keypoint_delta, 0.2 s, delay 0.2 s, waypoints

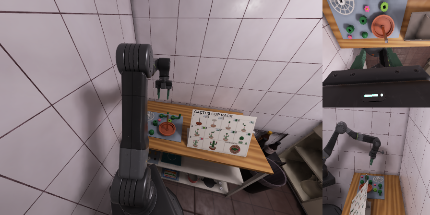R 15 450 646, -3 98 -21, 99 0 -15, 54. Camera 1542, 0 65 76, 100 0 0

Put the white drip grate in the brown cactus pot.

R466576566474488489462488447
